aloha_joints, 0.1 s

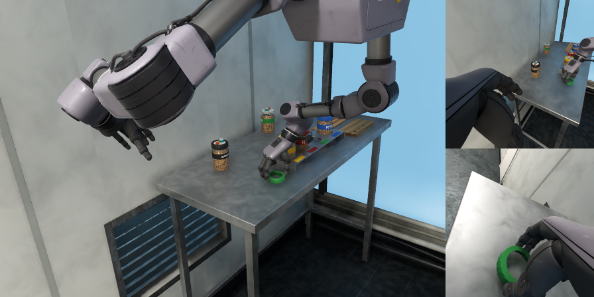R joints -11 2 87 39 -61 -74, 327 -188 25, 0 0 -100, 49 87 0, 58, tips 14 11 125, 24 83 126, 5 84 125, -11 40 62, -27 38 56. L joints -16 66 116 102 -58 -20, 352 331 321, -30 -40 -87, -77 63 -2, 86, tips 15 4 124, 25 -97 126, 5 -97 126, -15 -98 122, -38 -95 107. Torso joints 742. Base. Camera -401 861 687, 63 -67 -39, -75 -66 -7
[-0.279, 1.146, 2.016, 1.787, -1.008, -0.349, 0.90, 0.015, 0.004, 0.124, 0.025, -0.097, 0.126, 0.005, -0.097, 0.126, -0.015, -0.098, 0.122, -0.038, -0.095, 0.107, -0.189, 0.034, 1.515, 0.676, -1.068, -1.298, 0.60, 0.014, 0.011, 0.125, 0.024, 0.083, 0.126, 0.005, 0.084, 0.125, -0.011, 0.040, 0.062, -0.027, 0.038, 0.056, 0.742, 0.000, 0.000, 0.000]

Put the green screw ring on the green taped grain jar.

[-0.277, 1.143, 2.016, 1.785, -1.011, -0.348, 0.90, 0.015, 0.005, 0.124, 0.025, -0.098, 0.126, 0.005, -0.097, 0.126, -0.016, -0.098, 0.122, -0.038, -0.095, 0.107, -0.115, 0.060, 1.528, 0.685, -1.164, -1.281, 0.45, 0.017, 0.040, 0.119, 0.023, 0.067, 0.124, 0.005, 0.068, 0.122, -0.011, 0.041, 0.059, -0.027, 0.038, 0.054, 0.742, 0.000, 0.000, 0.000]
